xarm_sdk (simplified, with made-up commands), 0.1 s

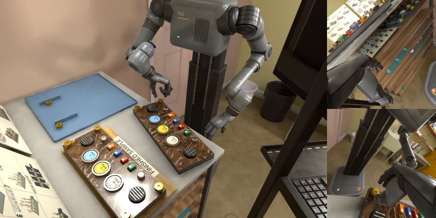R 348 -27 959, 0 1 -100, -82 57 1, 31, tips 17 23 123, 26 70 125, 6 71 124, -13 40 66. L 252 251 782, 0 0 -100, -87 50 0, 80, tips 17 2 123, 28 -94 124, 6 -95 125, -17 -96 121. Base. Camera 1061 502 1533, -65 -46 -60, -59 81 1
right.set_servo_cartesian([347.9, -27.2, 959.0, 179.7, 0.5, -124.5])
right.set_gripper_position(272)
right.move_thumb(16.9, 23.3, 123.4)
right.move_index(25.7, 70.4, 124.7)
right.move_middle(5.6, 70.8, 124.5)
right.move_ring(-13.1, 40.3, 66.3)
left.set_servo_cartesian([252.0, 250.5, 782.0, -179.9, -0.3, -119.9])
left.set_gripper_position(707)
left.move_thumb(16.6, 1.5, 123.4)
left.move_index(27.9, -94.4, 124.5)
left.move_middle(5.6, -95.2, 124.6)
left.move_ring(-17.0, -95.6, 121.1)
base.move(0.0, 0.0, 0.0)

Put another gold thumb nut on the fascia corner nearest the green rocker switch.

right.set_servo_cartesian([351.9, -33.3, 961.9, 179.7, 0.5, -126.5])
right.set_gripper_position(302)
right.move_thumb(16.9, 20.3, 123.4)
right.move_index(25.7, 73.4, 124.7)
right.move_middle(5.6, 72.8, 124.5)
right.move_ring(-13.3, 40.6, 66.2)
left.set_servo_cartesian([251.9, 250.6, 782.0, -179.9, -0.3, -119.9])
left.set_gripper_position(711)
left.move_thumb(16.2, 1.4, 123.5)
left.move_middle(5.6, -94.5, 124.6)
left.move_ring(-16.5, -95.5, 121.1)
